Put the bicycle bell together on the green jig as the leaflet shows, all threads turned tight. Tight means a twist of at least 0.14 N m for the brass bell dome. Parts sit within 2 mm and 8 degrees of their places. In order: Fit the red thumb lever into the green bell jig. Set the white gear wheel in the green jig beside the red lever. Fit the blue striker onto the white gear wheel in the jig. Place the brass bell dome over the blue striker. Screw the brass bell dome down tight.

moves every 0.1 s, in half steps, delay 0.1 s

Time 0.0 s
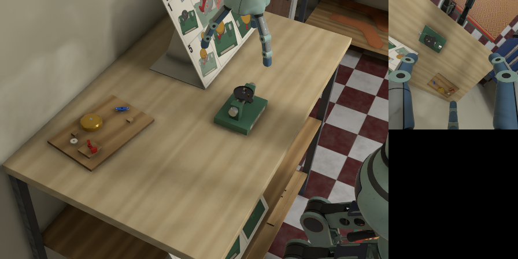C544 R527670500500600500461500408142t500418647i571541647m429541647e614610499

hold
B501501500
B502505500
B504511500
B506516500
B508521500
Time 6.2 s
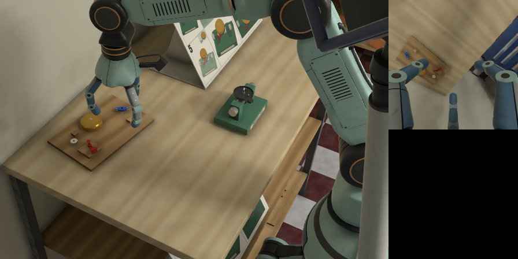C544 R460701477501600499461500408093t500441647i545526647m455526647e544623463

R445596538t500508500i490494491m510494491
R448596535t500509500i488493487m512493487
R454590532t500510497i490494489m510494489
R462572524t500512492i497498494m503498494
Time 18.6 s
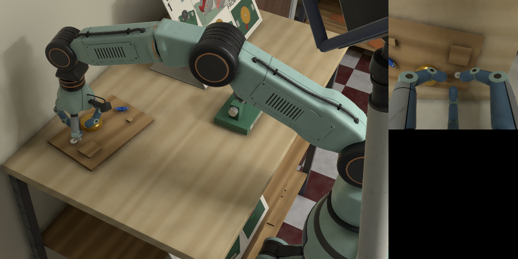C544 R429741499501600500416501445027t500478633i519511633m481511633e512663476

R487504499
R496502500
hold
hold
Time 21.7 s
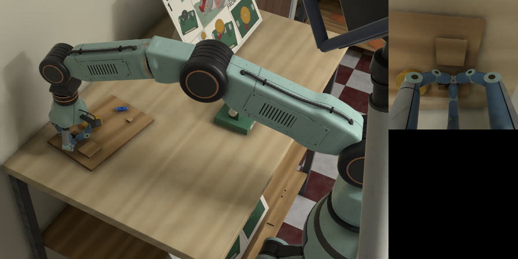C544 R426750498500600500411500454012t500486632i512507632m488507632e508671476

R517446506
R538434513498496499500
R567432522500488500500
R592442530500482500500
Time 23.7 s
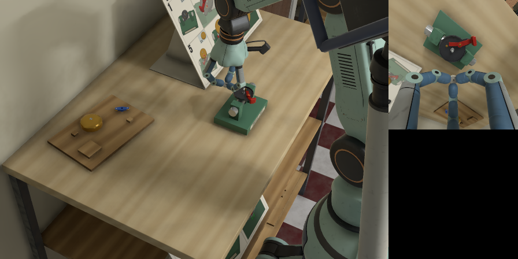C544 R523726530499600500461499408011t500486632i512507632m488506632e567614472

R544504519501498498500
R528502511
R514500504
Ri497496498
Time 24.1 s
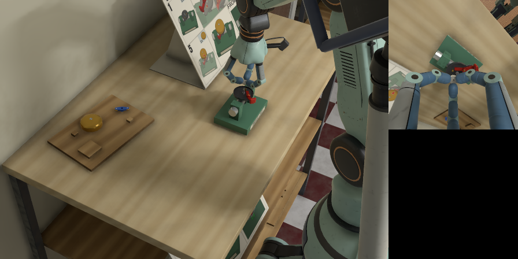C544 R536727535499600500465500406011t500486632i512507632m488506632e569614472

hold
hold
hold
R499510502
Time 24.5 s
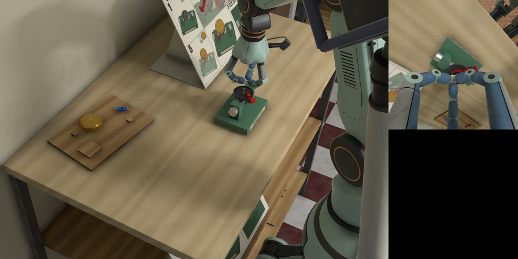C544 R537727535500600500465500406011t500486632i513506633m488506632e569614472

R499518502
R499518502
R500514500
hold
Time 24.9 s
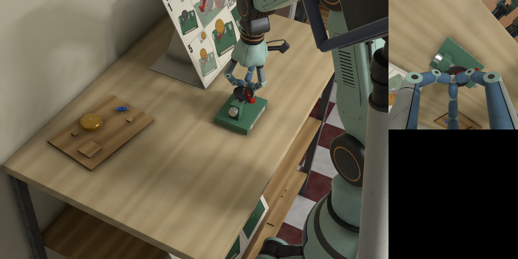C544 R537730536500600500465500406011t500486632i513506633m488506632e568614474

R500502500
hold
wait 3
R500502500498502499500
R500506500
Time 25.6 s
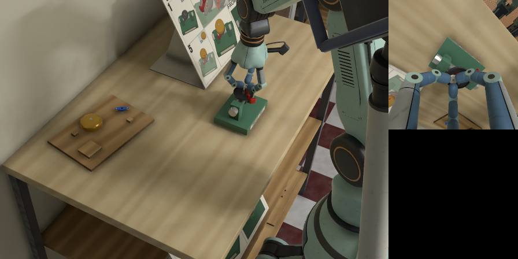C544 R537731536500600500465500406011t500486632i513506633m488506632e568614474

R500510500
R501510498
R500508500i496498497
R500506500
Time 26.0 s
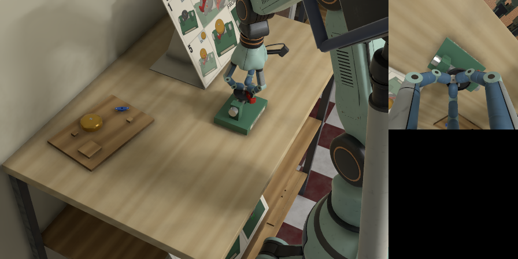C544 R537732535500600499464499407011t500486632i513506633m488506632e567615475

hold
hold
Rt500503498i497499498m502498498
Rt500501499i499500499m501499499
Rt500499500i501501500m499501500
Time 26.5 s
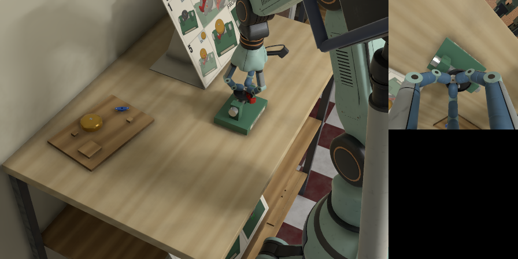C544 R537733535500600499464499407012t500486632i513506632m488506632e567615476

Rt500498500i502501500m498501500
R500498500
R500492500
R500484500i500501500m499501500
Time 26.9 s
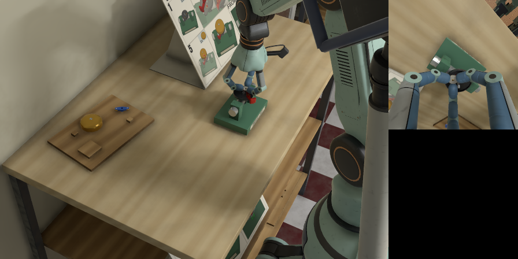C544 R537733535500600499464499407015t500485632i514507632m487507632e567615475

R500484500502500501500
R500488500
R500494500
hold
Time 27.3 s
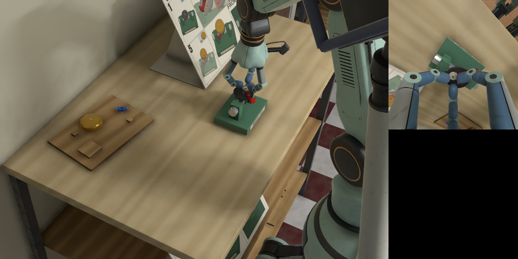C544 R537730535500600500464500407016t500484632i514507632m486508632e568614474

hold
hold
hold
R500482500t500492500i506504500m494504500
R492466498
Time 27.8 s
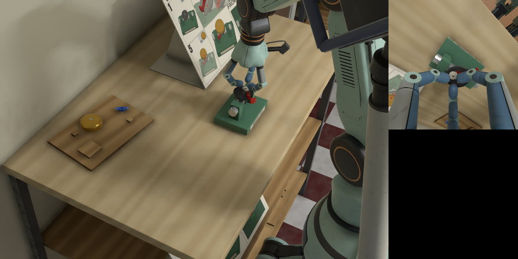C544 R537729535500600500464500407016t500484632i514508632m486508632e568614473

R455472497500510500500
R416486496500524500500
R391498493500546500500
R378504491499564502500
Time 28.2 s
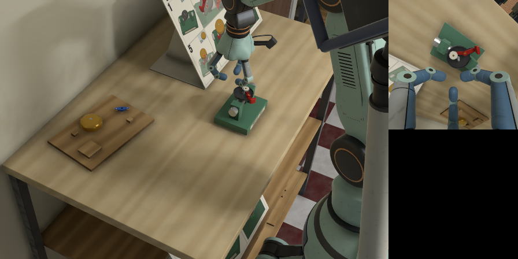C544 R524724535500600500452501412030t500476632i520511632m480512632e567614473

R378510491499574502500
R380518492499578502500
R389524492501576503500
R391530493501578503500
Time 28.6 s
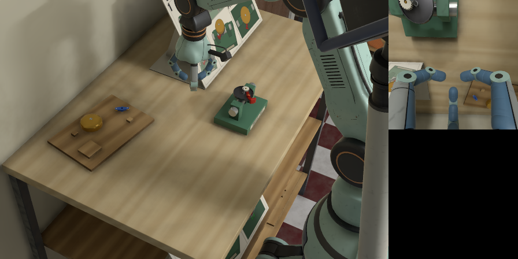C544 R498727533501600500413501451031t500476632i520511632m480512632e555621480

R391534493500578504500
R391540493500576504500
R391542493499572502500
R395544493499566502500
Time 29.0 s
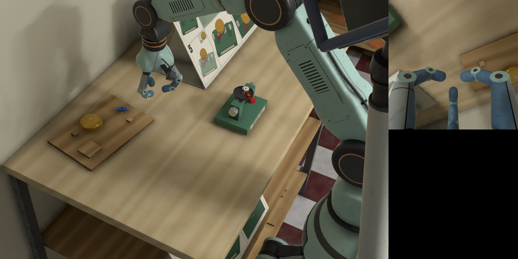C544 R474734531501600500400501507031t500476632i520511632m480512632e540633485

R412540494501550503500
R429532496501532503500
R453520498501514503500
R474514499501504503500
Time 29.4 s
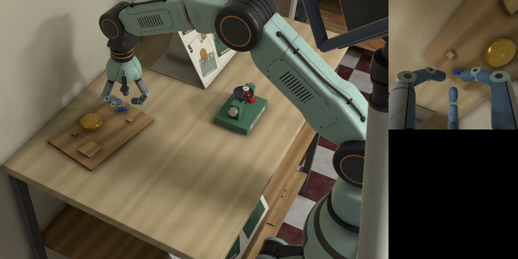C544 R457741530501600500408501538031t500476632i520511632m480512632e526648489

R488506501
hold
hold
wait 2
R501514503
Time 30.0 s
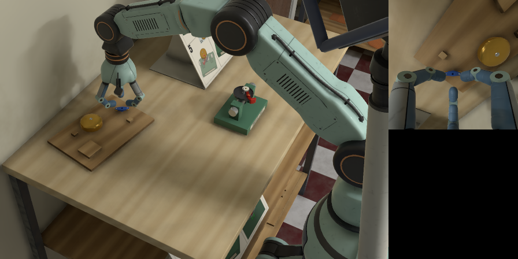C544 R453743530500600500408500540031t500476632i520511632m480512632e524651489

R503526504
R503532504
R504532502
R502526501
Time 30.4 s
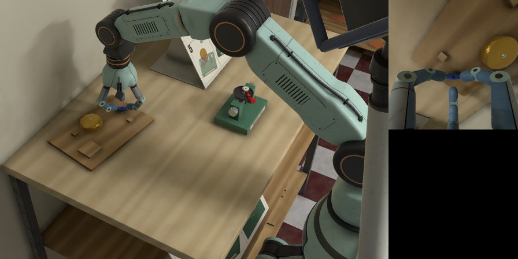C544 R454747530500600500408500540031t500476632i520511632m480512632e523652490

R500518500
hold
hold
hold
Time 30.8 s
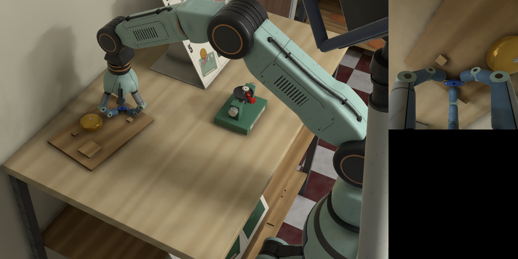C544 R454752530500600500408500540031t500476632i520511632m480512632e523654490

Rt500506500i496498500m504498500
hold
Rm504497500
Rt500503500i496498500m504497500
Rt500503500m504497500
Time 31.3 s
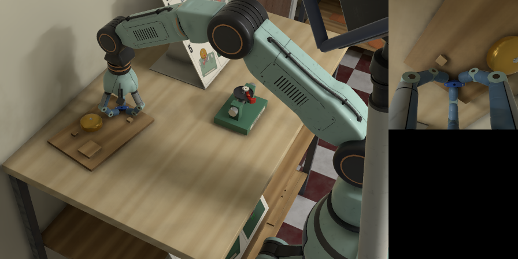C544 R454752530500600500408500540022t500482632i517510632m484510632e523654490

Ri496498500m504498500
Rt500498500i496498500m499500500
Ri496498500
Ri496498500
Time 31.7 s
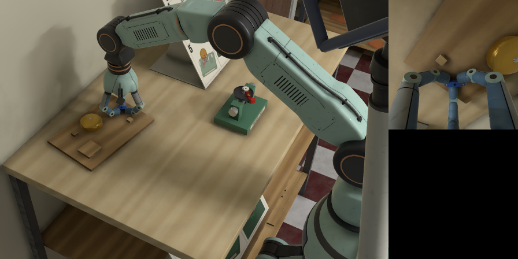C544 R454752530500600500408500540017t500484632i513508632m486508633e523654490

Ri496498500
Rt500502500i498499499m503499499
Rt500504498i497498497m506498497
hold
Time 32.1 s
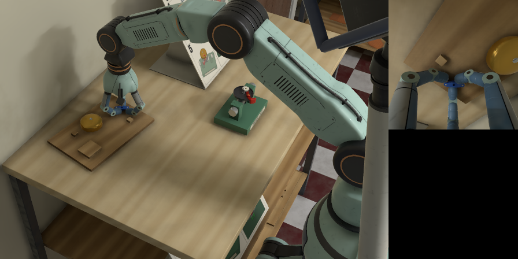C544 R454752530500600500408500540016t500482632i510506633m484508633e523654490

Rt500503499i496499498
Rm505498498
hold
Ri496500498
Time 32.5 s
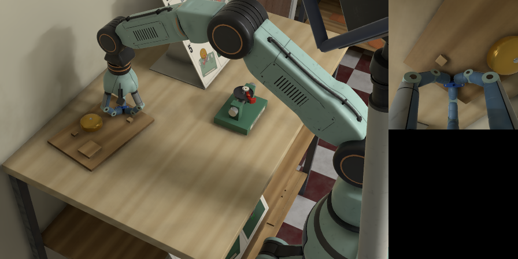C544 R454752530500600500408500540013t500485631i510504631m485508632e523654490

R500492500
R500476500
R508454502500510500500
R522434501500524500500
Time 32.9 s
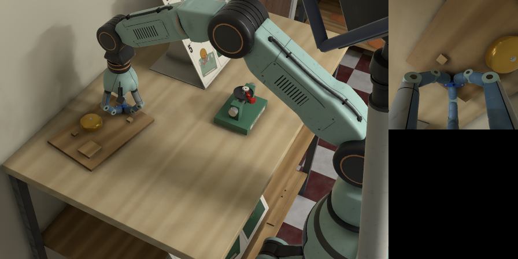C544 R454750530500600500408500540012t500485631i510504631m486508632e523653490

R544428501500542500500i497500498
R565436502498560499500
R581446502498570499500
R585460502500572500500
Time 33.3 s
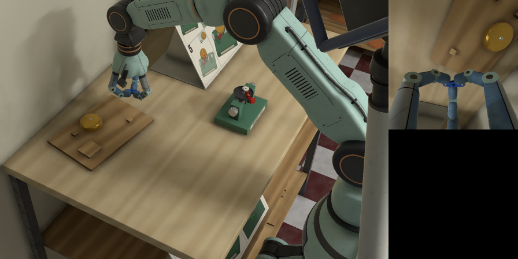C544 R463735531500600500425500566012t500485631i510504631m486507632e532641487

R585468502500576500500
R582476503498574499500
R582482503498574499500
R581488502499574497500
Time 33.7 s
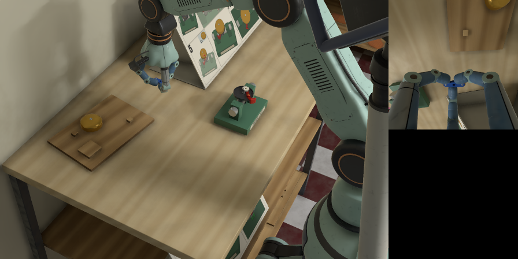C544 R482728531499600500472500596012t500485631i510504631m486507632e545628483

R583490501499574497500
R582492503500572500500
R587496503500574500500
R590500502501574498500
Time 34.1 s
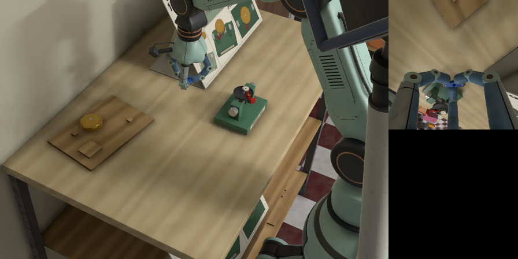C544 R500725532499600500528500596012t500485631i510504631m486508632e555621479

R591502503499572497500
R591502503499566497500
R584504504501554498500
R574506502501538498500m505498497
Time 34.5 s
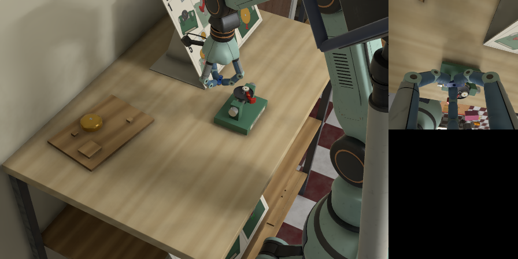C544 R520726532500600500574500567012t500485631i510504631m486508632e564616474

R553504500501520498500
R532502502500508500500
R520502500
R508502502499500497500
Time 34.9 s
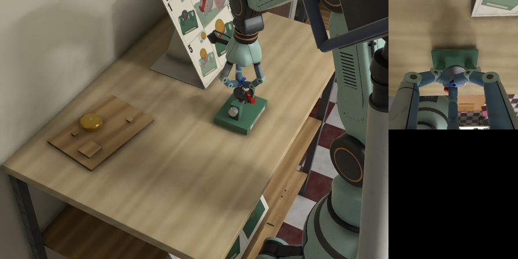C544 R533727533500600500586500551012t500485631i510504631m486508632e568614471

R502500501m504497497
hold
hold
hold
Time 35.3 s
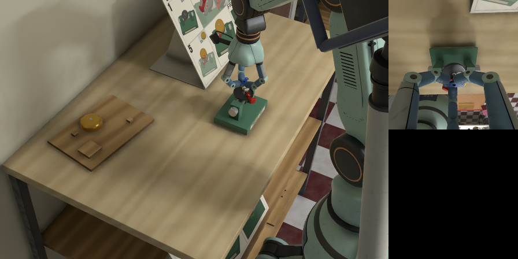C544 R534727533501600499586500551012t500485631i510504631m485507632e568614471

R500510500m505498497
R503520499498502499500
R503520499
R500516500498500499500
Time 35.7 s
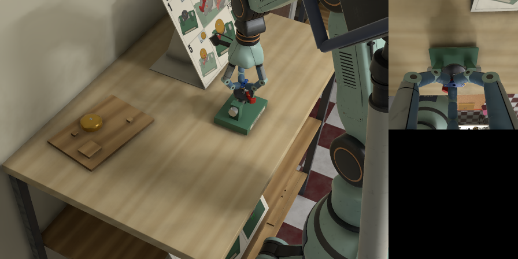C544 R534728533501600499586500551012t500485631i510504631m485507632e568614473

R500512500
R500510500
R500506500
hold
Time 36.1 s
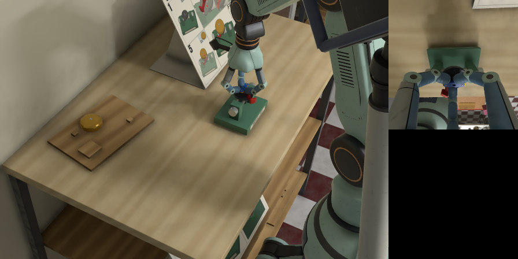C544 R534732533501600498586500551012t500485631i510504631m486507632e566615474

Ri497501499
hold
hold
Ri498500500m503499499
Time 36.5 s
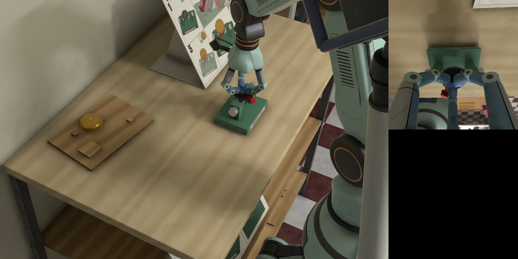C544 R534732533501600498586500551012t500485631i510504631m486507632e566615474

Ri500499500m501500500
Rt500498500i502501500m498501500
Rt500495500i504502499m496502499
Rt500491501i509507500m494504499
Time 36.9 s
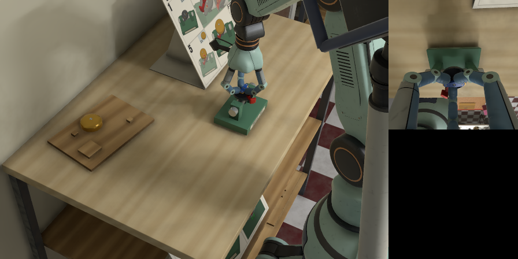C544 R534732533501600498586500551014t500485631i511504632m485508633e566615474

Rt500493501
Rt500497501m498502501
Ri502503501
R500494500
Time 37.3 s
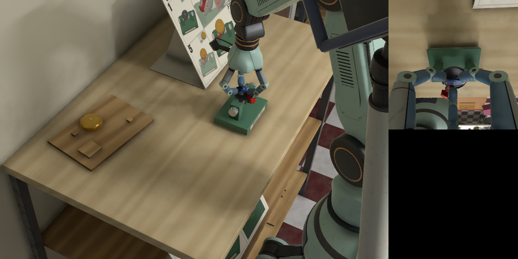C544 R534732533501600498586500551029t500477632i519509631m480511632e566615474

R500480500502500501500
R501466498
R501458498502500501500
R500460500502500501500
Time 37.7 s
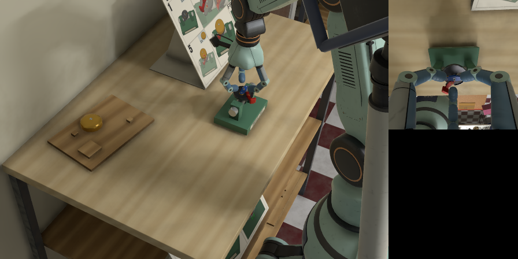C544 R534728532501600499586500551030t500477633i520511632m480511633e568614472

R499470502
R500484500
hold
R500500500
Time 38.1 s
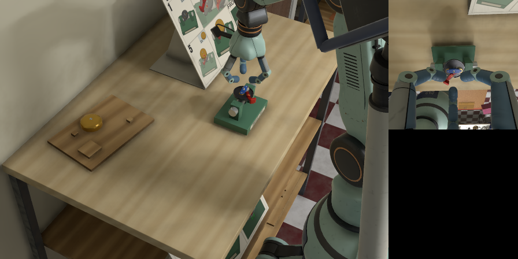C544 R534721533500600500586500551030t500477633i520511632m480511633e570612468

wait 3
Rt500497502i502501502m498501502
Rt500485510i513507511m487508510
Rt500466516i531518517m469518516
Rt500452512i544525512m456525512
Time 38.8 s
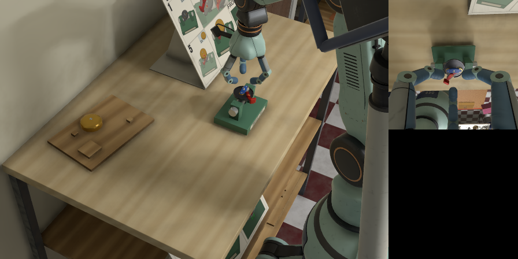C544 R534721533500600500586500551046t500469639i527515639m473515639e570612468

Rt500457504i539522503m462522503
Rt500473498
hold
Ri503502499
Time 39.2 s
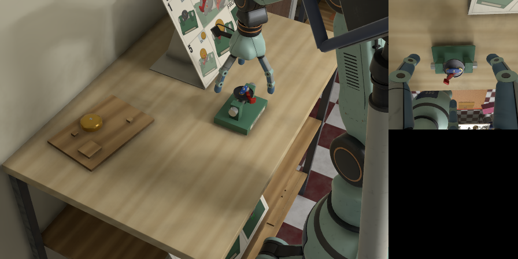C544 R534721533500600500586500551142t500420647i569540647m431539647e570612469

hold
R492500498t500512500i489494500m511494500
R476500495t500513500i489494500
R452500493502496501500t500511500i490495500m510494500
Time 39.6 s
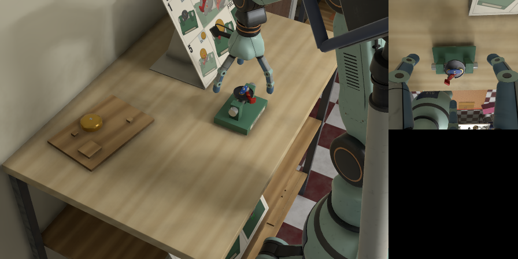C544 R533721532501600500586500551134t500425647i565537647m436537647e570613469

R428500488501488503500t500507500i491495500m510494500
R406502484499472502500t500505500i491495500m510494500
R389504483500454500500t500505500i491495500m510494500
R379508481500442500500t500506500i491495500m510494500
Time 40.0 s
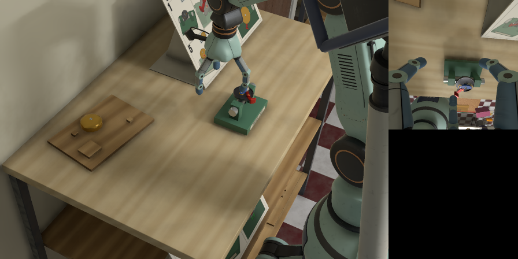C544 R516722530500600500577500564108t500435647i553531647m448530647e565614471

R378510478499436502500t500507500i491494500m510494500
R380512479499432502500t500508500i491494500m504498500
R380516479499428502500t500508500i496498500m504498500
R379522481499426502500t500509500i496498500m503499500
